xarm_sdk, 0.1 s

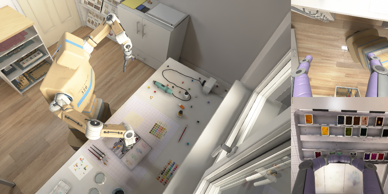R 471 -369 19, -11 8 -99, 59 81 0, 0, tips 0 -8 130, 0 5 130. L 370 292 191, 0 0 -100, -34 -94 0, 126, tips 0 75 146, 0 -74 147. Base. Camera 627 -808 1406, -5 55 -84, 99 13 2
right.set_servo_cartesian([471.2, -369.3, 19.1, 179.9, -7.9, 143.6])
right.set_gripper_position(0)
right.move_thumb(0.0, -8.3, 129.6)
right.move_index(0.0, 5.5, 130.4)
left.set_servo_cartesian([370.2, 291.7, 191.5, -180.0, 0.0, -20.0])
left.set_gripper_position(850)
left.move_thumb(0.0, 74.6, 146.0)
left.move_index(0.0, -74.1, 146.5)
base.move(0.0, 0.0, 0.0)

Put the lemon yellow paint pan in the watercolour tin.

right.set_servo_cartesian([471.0, -369.2, 30.8, 179.9, -7.9, 143.6])
right.set_gripper_position(59)
right.move_thumb(0.0, -13.9, 129.6)
right.move_index(0.0, 13.1, 130.3)
left.set_servo_cartesian([370.0, 291.8, 191.6, -180.1, 0.0, -20.0])
base.move(-0.1, -0.1, 0.0)
